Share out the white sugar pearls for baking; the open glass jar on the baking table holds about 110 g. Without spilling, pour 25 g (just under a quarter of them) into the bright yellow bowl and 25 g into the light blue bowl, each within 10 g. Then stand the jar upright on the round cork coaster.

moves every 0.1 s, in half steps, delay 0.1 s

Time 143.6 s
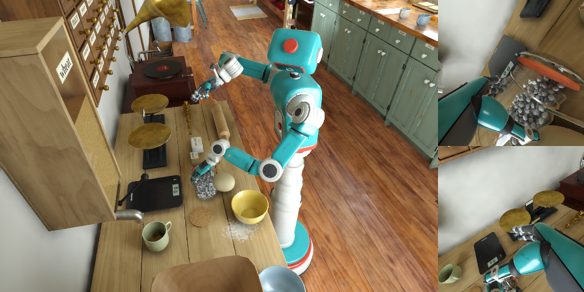C539 R473630484454548425430532564063t510492581i514569582m503570583r492570580l481569568e504624547 L471704455501600493597501523064t510511580i514427579m502427581r492428579l482431567e536677437

hold
L503498501
L503496501
L502494499503500501500
L502490499506500501500
hold
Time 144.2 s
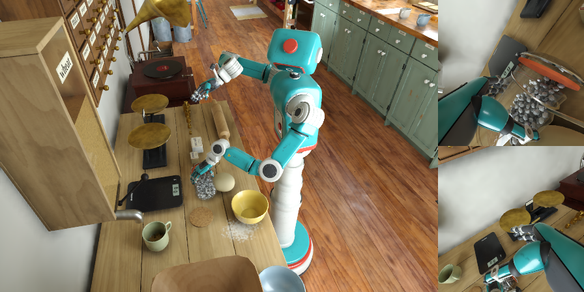C539 R473630484454548425430532564063t510492581i514569582m503570583r492570580l481569568e504624547 L471704455501600494597501523064t510510580i514427579m502427581r492428580l482431568e536677437

Lt499492502i500505502m501504501r500504501
Lt500492502
hold
Lt500491502m500504501
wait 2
L503502501
L503504501
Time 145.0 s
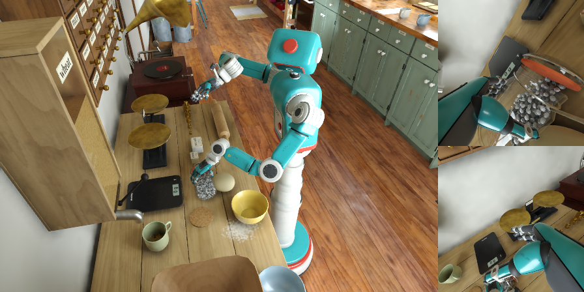C539 R473630484454548425430532564063t510492581i514569582m503570583r492570580l481569568e504624547 L471703455501600496597500523064t510509580i514428580m503428582r492429580l482432568e536677436

hold
hold
L503506501
hold
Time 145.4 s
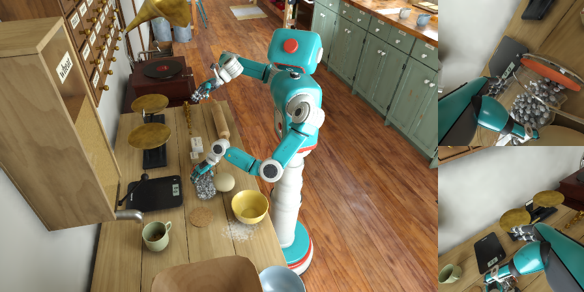C539 R474630484454548425430532564063t510492581i514569582m503570583r492570580l481569568e504624547 L471703455500600495597501523064t510509580i514428580m503428582r492429580l482432568e536677436

L503506501
hold
L503506501t501491502r499504501
hold
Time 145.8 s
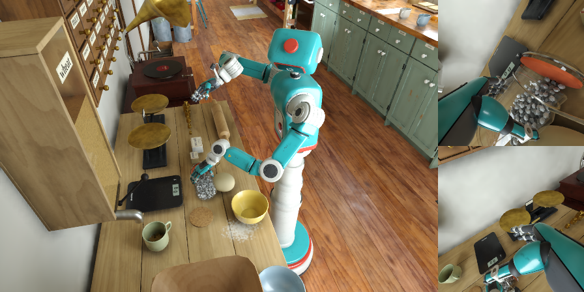C539 R474630485454548425430532564063t510492581i514569582m503570583r492570580l481569568e504624547 L471704455500600495597501523064t510510580i514428580m503428582r492429580l482432568e536677436

hold
hold
hold
hold
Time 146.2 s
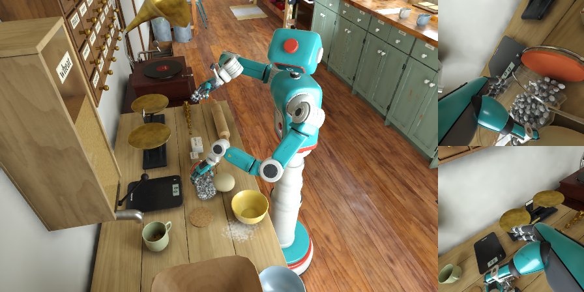C539 R473630484454548425430532564063t510492581i514569582m503570583r492570580l481569568e504624547 L471704455500600495597501523064t510510580i513428580m502428582r491429580l482432568e536677436

hold
L504504502499500498500t500495501i500502501m500502500r500502501
L504502502496500498500t500499500i500501500m500501500r500501500
L503502501496500498500t500502499i500498499m500498499r500498499l500498499
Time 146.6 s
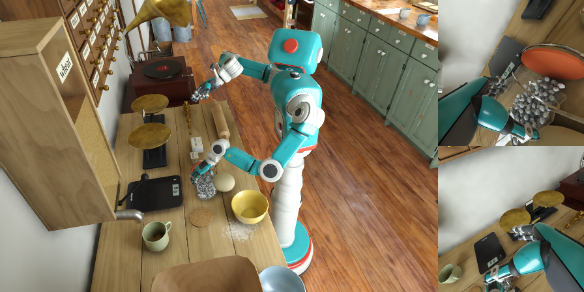C539 R473630484454548425430532564063t510492581i514569582m503570583r492570580l481569568e504624547 L471704455501600495597500523064t510510580i513427580m502427581r491428580l482432568e536677436

L503504501498500494500t499505498i500496498m500496498r500496498l500496497
L503504501503500486500t498505498i500495497m500495497r500495497l500496497
L503502501504500481500t500504498i500497498m500496497r500495497l500496497
L503502501505500478500i500499499l500496497
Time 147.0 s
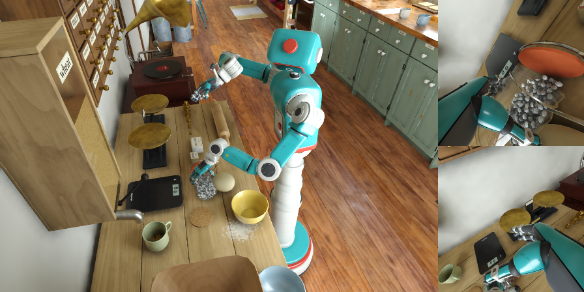C539 R473630484454548425430532564063t510492581i514569582m503570583r492570580l481569568e504624547 L471705455508600495597494523064t509515578i513423577m502423579r491424577l482429566e535676437

L502504499506500480500r501498499l500496497
L502502499505500485500r501499499
L502502499503500491500l499497498
Li501501501l499498498
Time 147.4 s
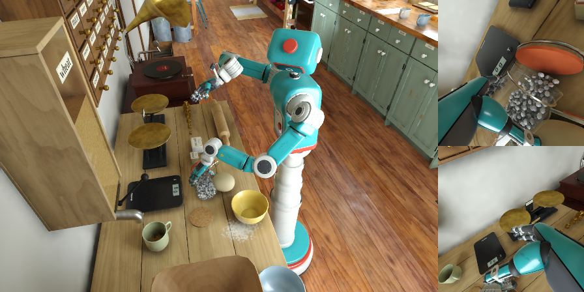C539 R473630485454548425430532564063t510492581i514569582m503570583r492570580l481569568e504624547 L471705455521598498596480522064t510516577i513421576m502421578r492422576l482425563e531674439

hold
hold
Lt500495503i500500499m501505503r500504503l500509506
Li500500499
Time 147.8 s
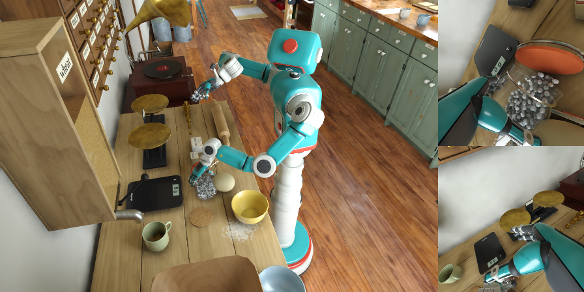C539 R473630484454548425430532564063t510492581i514569582m503570583r492570580l481569568e504624547 L471706455522598498595479522064t510516577i514421577m502421578r492421575l482426564e531674439

Lm500505503r500505503l500504503
L503500501t500499500i500498499m500502501r500504502l500499500
Lt500488504i500501501m500501500r500502500l500497498
Lt499484505i500503502m500502500r500502501
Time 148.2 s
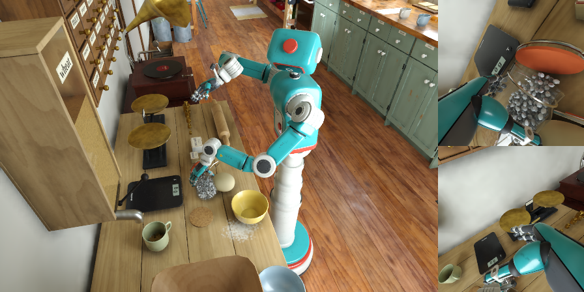C539 R473630484454548425430532564063t510492581i514569582m503570583r492570580l481569568e504624547 L471705455522598498595479522064t510514578i514421576m503425580r492425578l482431567e531674439

Lt499484504i500504502m500503500l500499499
Lt500487503l500501501
Lm501505501r501505502
Lt499490503
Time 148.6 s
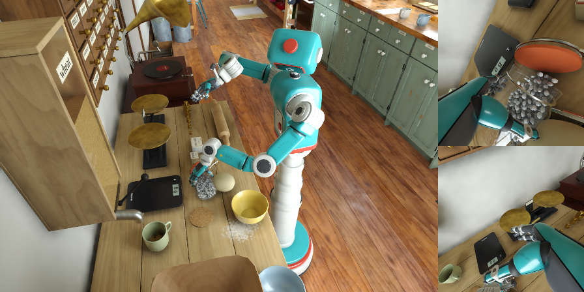C539 R473630484454548425430532564063t510492581i514569582m503570583r492570580l481569568e504624547 L471705455522598498595479522064t510509580i514422577m502424579r491424578l482429566e531673439

Lr501505502
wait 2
L503498501
L503496501
L503496501
L503496501
L503496501
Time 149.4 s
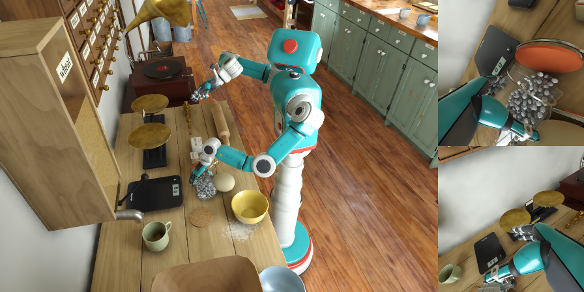C539 R473630484454548425430532564063t510492581i514569582m503570583r492570580l481569568e504624547 L471705455522598498595479522064t510511580i514422577m503424579r492424578l482430567e530673439

Lt499490503i499503501r500506502l500502501
hold
hold
L503494501
hold
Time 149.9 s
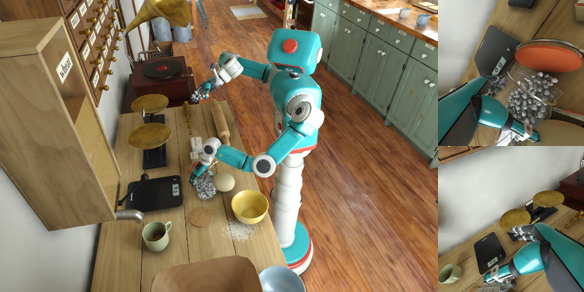C539 R473630484454548425430532564063t510492581i514569582m503570583r492570580l481569568e504624547 L471705455522598498595479522064t510511580i514422577m503424579r491424578l482431567e530673439

L503494501m500506501r501505502l500498499
hold
hold
hold
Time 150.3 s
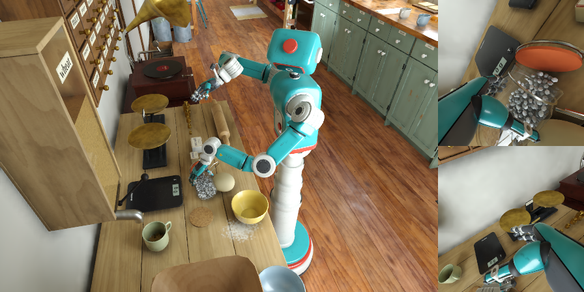C539 R473630484454548425430532564063t510492581i514569582m503570583r492570580l481569568e504624547 L471704455522598498595479522064t510511580i513423577m502424580r491425578l481429566e530673439

L503498501t499495502i500501501m500503501r500502501
L502500499t500501500i500499500m500499500r500499500
Lt500502499i500498499m500498499r500498499l500498498
L503502501t500503498i500496497m500496497r500496497l500496497
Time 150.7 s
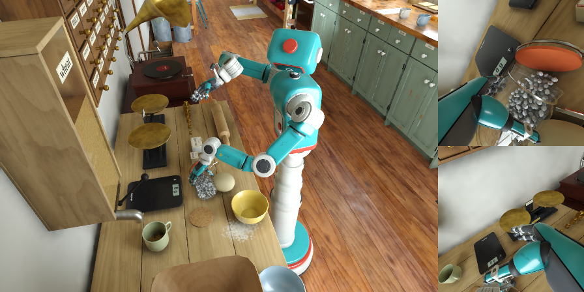C539 R473630485454548425430532564063t510492581i514569582m503570583r492570580l481569568e504624547 L471704455522598498595479522064t510513579i513422577m502423580r491424578l481429566e530673439

L503504501499500503500t500503497i500496496m500496496r500496497l500496496
L504506500498500504500i500499499m500497498
L504506500498500504500i500504502m500499499
L506506501498500504500i500505504m500501501
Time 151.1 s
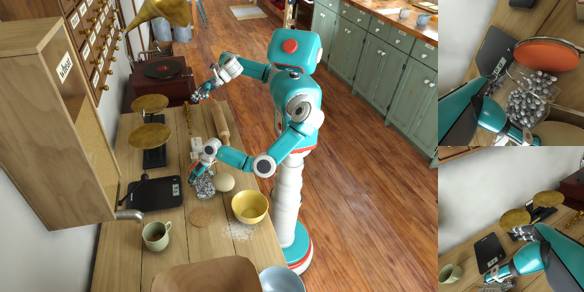C539 R473630484454548425430532564063t510492581i514569582m503570583r492570580l481569568e504624547 L471706455520598497596481522064t510515577i513419574m502419576r491420575l482426564e531674439

L506504501499500503500t500501500
L504502500i500504502l499498498
Li500505502
Li500505502
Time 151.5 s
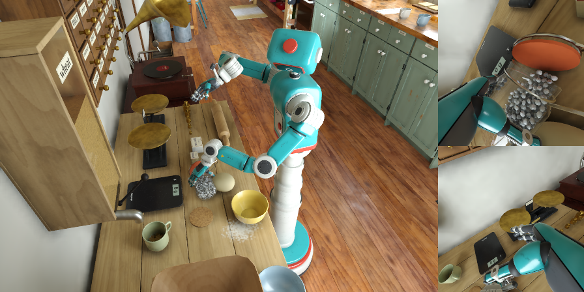C539 R473630485454548425430532564063t510492581i514569582m503570583r492570580l481569568e504624547 L471706455518598497596483522064t510517577i513421576m502420577r491419575l482426563e532674439

hold
hold
L503496501t500506496i500494496m500492494r500491493l499493493
L503494501t500510490i500491494r500492493
L503492501502500499500t500508491i500490493
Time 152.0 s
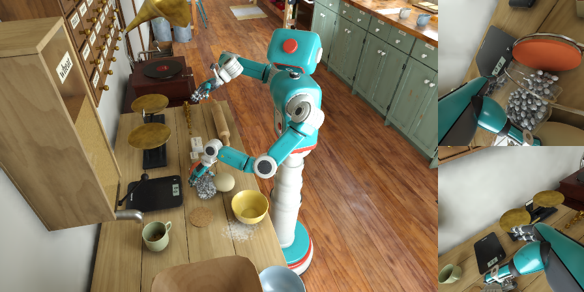C539 R473630485454548425430532564063t510492581i514569582m503570583r492570580l481569568e504624547 L471706455519598497596483522064t510518576i513422576m502418576r491417574l481424562e532674439

L503492501502500496500t500503496i500495497l499497496
L506494501506500491500l499498497
L507494500510498486500
L507496500514498484500
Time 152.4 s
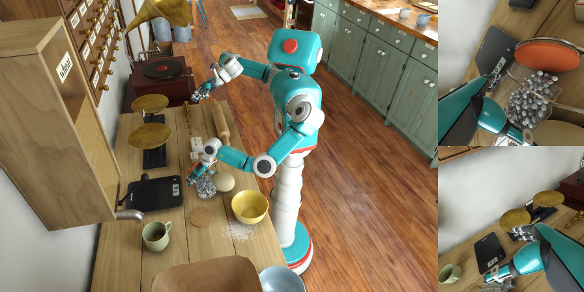C539 R473630484454548425430532564063t510492581i514569582m503570583r492570580l481569568e504624547 L471705455522598499595479522064t511525569i514412570m502412571r491412568l480418556e531674439

L507496500514498484500
L507498500508498487500
hold
hold
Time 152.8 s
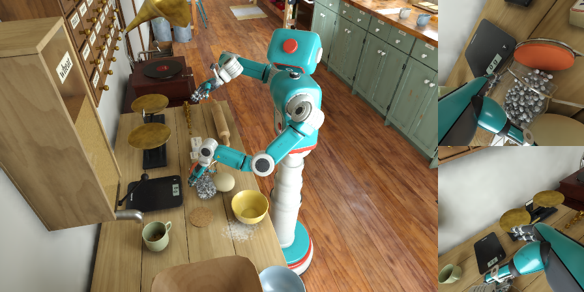C539 R473630484454548425430532564063t510492581i514569582m503570583r492570580l481569568e504624547 L472705455532594508592467521064t510525570i513413570m502412571r491412568l480418556e529672440

L503500501500500500500
hold
hold
hold
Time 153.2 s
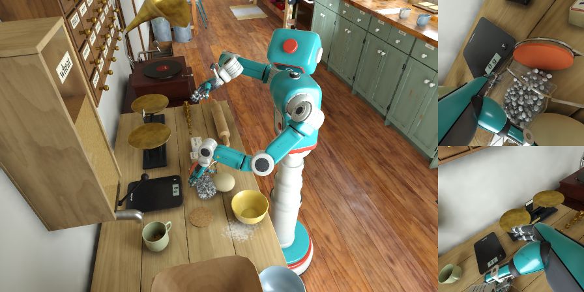C539 R473630484454548425430532564063t510492581i514569582m503570583r492570580l481569568e504624547 L472705455533594508592466521064t510525570i513413570m502412571r491412568l480417555e529672440

Lt499496504i500506504m500505504r501505504l501504505
L504498500
Li500506504m500505504r500505504l501504505
Lt500498502i501500500m500506504r500506504l501505504
Lt500498501m500506503r500506504l501504504
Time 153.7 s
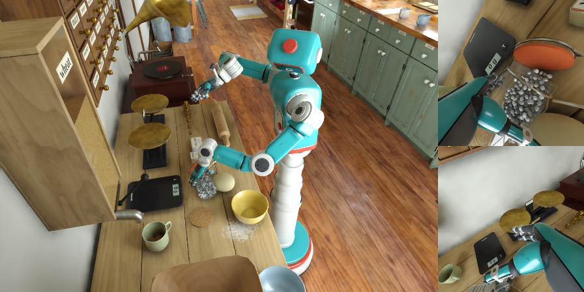C539 R473630484454548425430532564063t510492581i514569582m503570583r492570580l481569568e504624547 L472705455533594508592466521064t510521573i514416573m502417575r492417573l481422560e529672440

Lt500498501m500501500r500506504l500504504
Lt500497502r500501500l500505504
Lr500499499
Lt500497502
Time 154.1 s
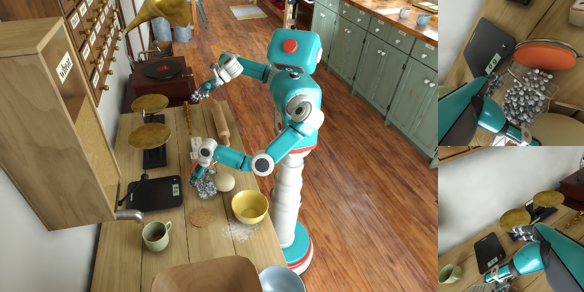C539 R473630484454548425430532564063t510492581i514569582m503570583r492570580l481569568e504624547 L472705455533594508592466521064t510518575i514416573m502419576r492420575l481427564e529672440

Lt500497502
Lt500497502
Lt500497502
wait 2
Lt500499500
Li499502501m500501500r500501500l500498498
Lt500495501i499504502m500502501r500501501
hold
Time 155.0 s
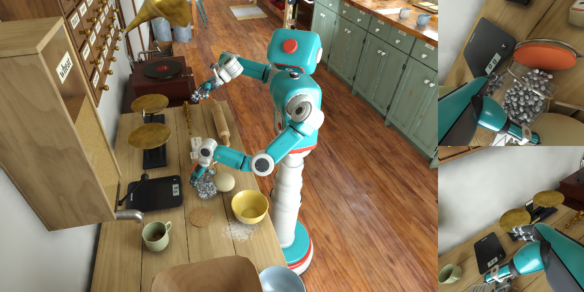C539 R473630484454548425430532564063t510492581i514569582m503570583r492570580l481569568e504624547 L472705455533594508592466521064t510513579i514417573m502419576r492420574l481426564e529672440

Lt500495502i500503502m500503501
Li500503502r500502501
Lt500497501i500503502r500503501l500501501
Li500503502
hold
Li500503502m500503502r500501500
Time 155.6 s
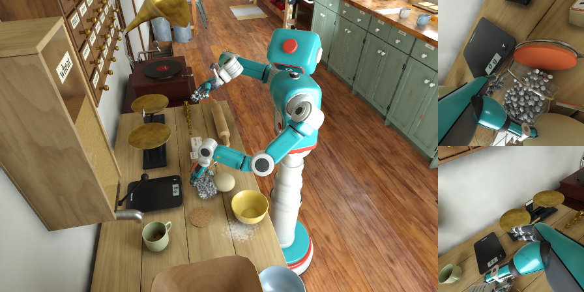C539 R473630484454548425430532564063t510492581i514569582m503570583r492570580l481569568e504624547 L472705455533594508592466521064t510507580i514419574m502420576r492421575l481426564e529672440

Lt500498501
Lt500497501i500504502
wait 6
L503498501t500498501i500502501m500502501
Lt501500500i500500501m500500501r500499500
L506496501499500503500t500502499i500498498m500498498r500498498l500498498
L508496502499500506500t501504498i500496497m500496497r500496497l500496496
L508498502498500508500t498509495i500496496m500493494r500493495l499494494
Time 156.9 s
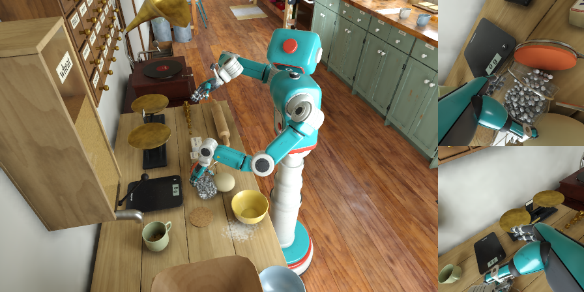C539 R473630484454548425430532564063t510492581i514569582m503570583r492570580l481569568e504624547 L472705455532595508592467521064t510508580i514418574m502419576r492420574l481425563e529672440

L508500502498500508500t498512493i500495496m500495496l499494494
L507500500499500506500t500510494l499496496
Lt501507495i500498498l499498497
Li500500501m501500500l500499499
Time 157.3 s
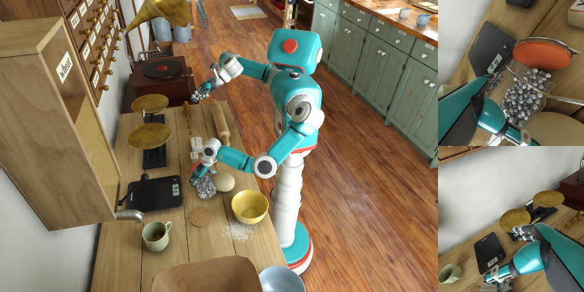C539 R473630484454548425430532564063t510492581i514569582m503570583r492570580l481569568e504624547 L473705455527596507594472522064t509521573i514412569m502413571r492414570l480418556e531674439

Lt501502498
Li500503503m501501501
hold
Lm500501500
Lt500496504i500501501m500506504r500505504l501504505
Li500501500
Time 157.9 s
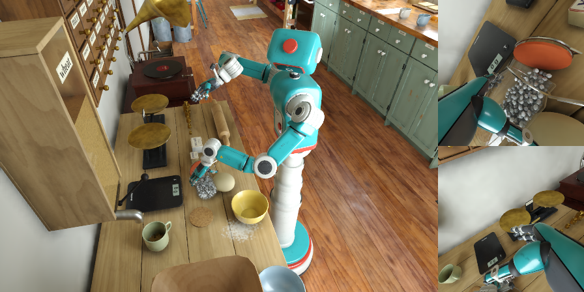C539 R473630484454548425430532564063t510492581i514569582m503570583r492570580l481569568e504624547 L473705455527596507594472522064t510523571i514413571m503413572r492414570l480418555e531674439

Lt500497503m499500500r500505504l501504504
Lm500499499r500500499l501504504
Lt500499501r500499499l500504504
Li500499500m500501500r500501500l500502502
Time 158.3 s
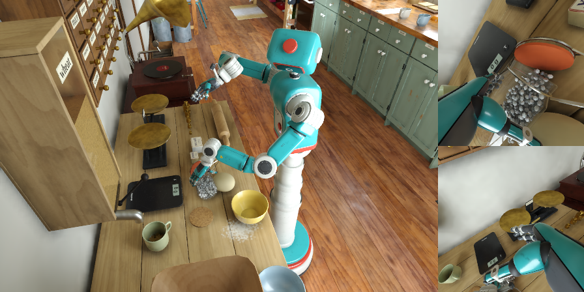C539 R473630484454548425430532564063t510492581i514569582m503570583r492570580l481569568e504624547 L473705455527596507594472522064t510520575i514414571m503414573r492416572l481423561e531674439

Lt500500499i500502501m500503501r500500501l500499499
Lt500500499i500502502m500503502l500499499
Lt500499500r500501500
Li500501501r500502501
Li500502501
Li500502501m500502501
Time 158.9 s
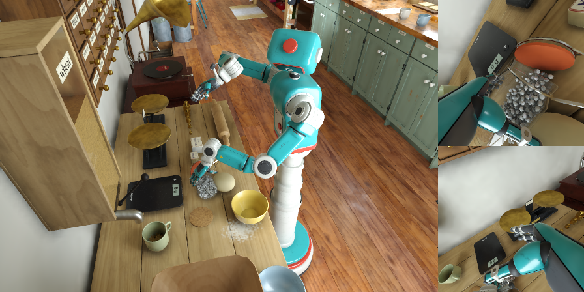C539 R473630484454548425430532564063t510492581i514569582m503570583r492570580l481569568e504624547 L473705455527596507594472522064t510518575i514415572m503416574r492417573l481423561e531674439

Lt500499500
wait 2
Lt500500501
hold
Li500501501
hold
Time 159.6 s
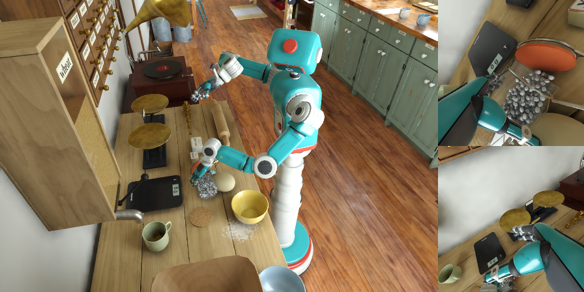C539 R473630484454548425430532564063t510492581i514569582m503570583r492570580l481569568e504624547 L473705455527596507594472522064t510517576i514416573m503417574r492418573l481423562e531674439

Lt500499500i500502501m500502501
Li500502501r500501500
hold
Lm500502501
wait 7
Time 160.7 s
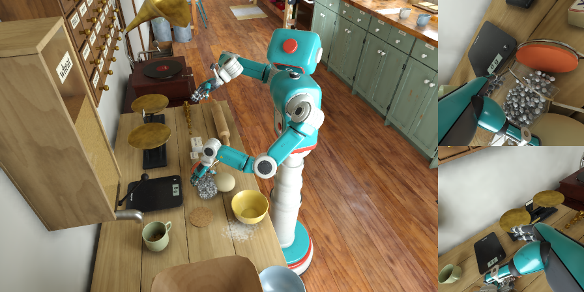C539 R473630484454548425430532564063t510492581i514569582m503570583r492570580l481569568e504624547 L473705455527596507594472522064t510516576i514417573m503418575r492419573l481423562e531674439

hold
hold
Li500501501
hold
hold
Lt500499500i500502501m500502501
hold
Lt500499500i500502501
Lt500499501m500502502
Li500502502m500503502
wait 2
Li500503501
Lt500499501
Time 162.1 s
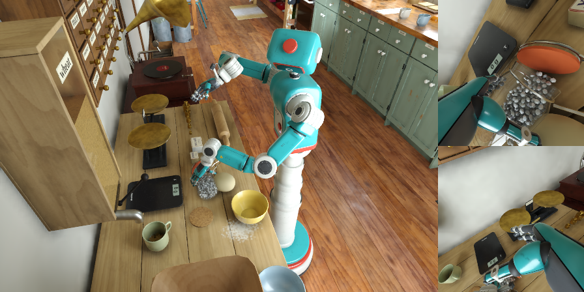C539 R473630484454548425430532564063t510492581i514569582m503570583r492570580l481569568e504624547 L473705455527596507594472522064t510514577i514418575m503419577r492419573l481423562e531674439

Li500502501
hold
hold
hold
Lm500502501
hold
hold
Li500502501
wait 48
Lt500498501i500503502m500503501
Lt500494502i500505502m500504501l500501500
Lt500494502
Lt500495501i500505502l500504503
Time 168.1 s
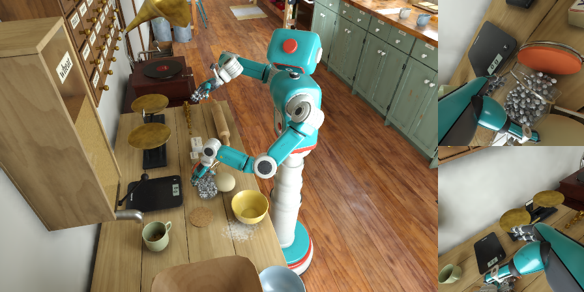C539 R473630484454548425430532564063t510492581i514569582m503570583r492570580l481569568e504624547 L473705455527596507594472522064t510510580i514420576m503421577r492419573l482425563e531674439

Lt500497501
Lm500503501l500501501
Ll500499499
Lt500497501i500504502m500503501
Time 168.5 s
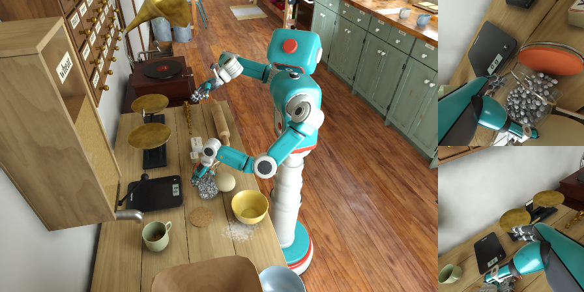C539 R473630484454548425430532564063t510492581i514569582m503570583r492570580l481569568e504624547 L473705455527596507594472521064t510509580i514421576m503422577r492419573l482427565e531674439

Ll499499499
Lt501485503i500509504m500506502r500502501
Lt502468501i499517505m500511502r500503502
Lt503459497i499522505m500513502r500504502
Lt503460497r500504502l500499499
Lt502460496i500523505m500515503r500504502l500501500
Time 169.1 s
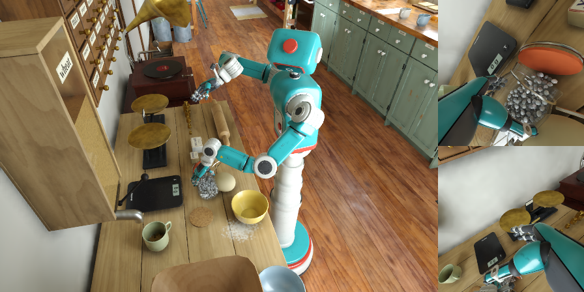C539 R473630484454548425430532564063t510492581i514569582m503570583r492570580l481569568e504624547 L473705455527596507594472521064t511506581i513422577m503422578r492421575l482427565e531674439

Li500524505
Lr500504502
hold
Ll500499499
hold
Lt500460495r501504502
hold
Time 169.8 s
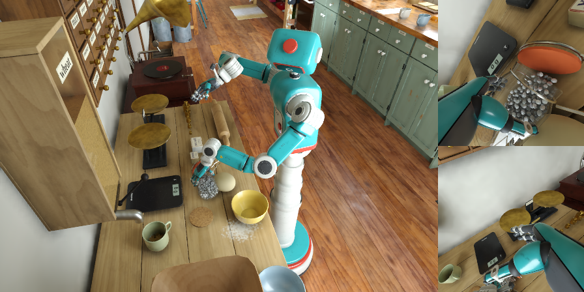C539 R473630484454548425430532564063t510492581i514569582m503570583r492570580l481569568e504624547 L473705455527596507594472521064t511506581i513422577m502423578r492422576l482428565e531674439

hold
L504498500503500501500
L506496498506500501500t500459495i501524505m501515502r500505502l499499499
L505494497509500503500
L505490492512500504500
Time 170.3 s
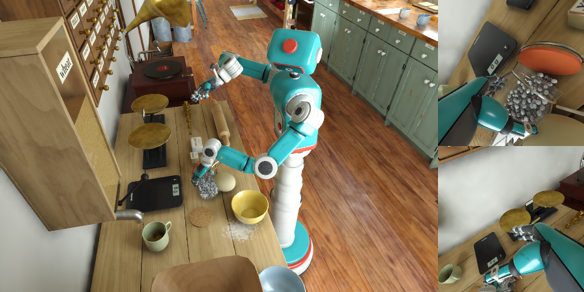C539 R473630485454548425430532564063t510492581i514569582m503570583r492570580l481569568e504624547 L473704455527596509594472521064t511506581i514422577m503423578r492422576l482428565e532674438

L505486490517500504500
L505484490519500504500
L505484490520500506500e507496481
L505486490518500505500t499460495
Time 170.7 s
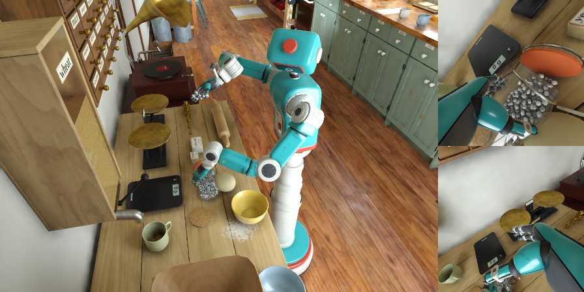C539 R473630484454548425430532564063t510492581i514569582m503570583r492570580l481569568e504624547 L474702453524595521594472517064t511506581i514423577m503422578r492423576l482428565e533675436

L505486490515500505500
L505488492511500502500
L503492498506500501500
hold
